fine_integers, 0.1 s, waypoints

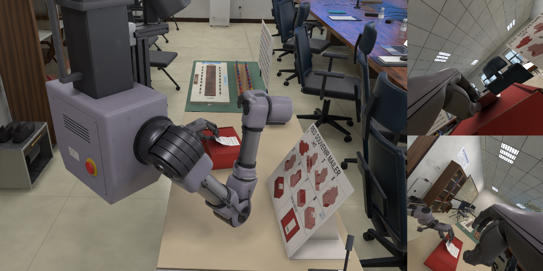R 469 -79 1131, 28 50 -82, 41 71 57, 50, tips 15 14 125, 23 79 125, 5 80 126, -14 79 122, -35 80 109. L 619 187 884, 71 -40 -58, -50 30 -81, 0, tips 15 -40 123, 21 -53 125, 5 -53 125, -11 -48 120, -29 -50 110. Base. Camera -451 -788 1664, 63 62 -47, 70 -71 1
46918,-7860,113076,7306,27663,8722,5050,1507,1387,12474,2339,7896,12517,500,7978,12559,-1368,7950,12190,-3498,8000,10945,61891,18668,88351,-12223,21152,-10770,0,1475,-3952,12345,2091,-5256,12474,500,-5295,12502,-1090,-4836,12019,-2866,-4993,10956,0,0,0

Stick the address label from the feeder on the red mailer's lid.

46942,-7861,113088,7217,27592,8895,5045,1516,1385,12478,2349,7898,12515,500,7965,12556,-1394,7933,12188,-3480,7990,10945,62833,18201,89078,-13119,22891,-8542,1588,1479,-2819,12344,2195,-6254,12470,500,-6298,12498,-1198,-6023,12065,-3131,-6066,11006,68,19,-2
